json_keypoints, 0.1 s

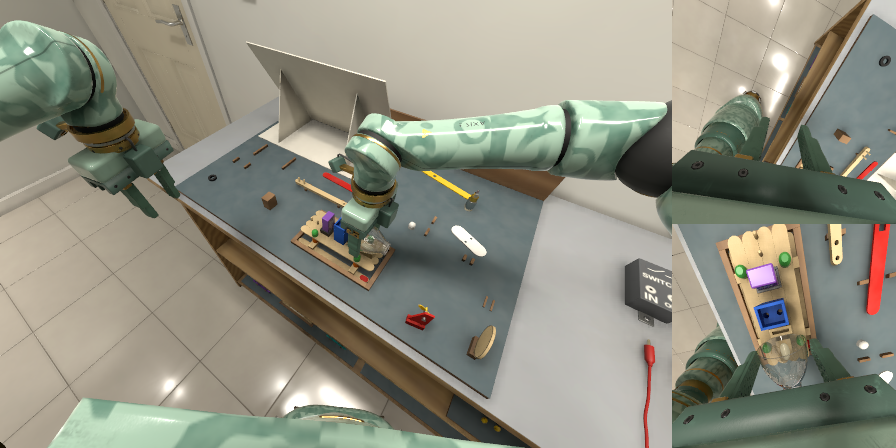R 446 -25 93, 1 0 -100, 86 -50 1, 69. L 424 339 187, 0 1 -100, 95 -30 0, 41. Base. Camera 143 7 514, 62 6 -78, 9 -100 0
{"right": {"points": [444.9, -24.6, 213.3, 407.0, -2.1, 93.1, 484.3, -47.1, 93.6]}, "left": {"points": [424.4, 338.2, 306.8, 453.2, 330.0, 186.7, 395.6, 348.3, 186.8]}, "base": [0.0, 0.0, 0.000]}

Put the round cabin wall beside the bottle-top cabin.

{"right": {"points": [444.4, -24.6, 232.8, 406.5, -2.0, 112.6, 483.8, -47.1, 113.1]}, "left": {"points": [424.5, 338.0, 306.7, 453.3, 329.8, 186.7, 395.6, 348.1, 186.8]}}
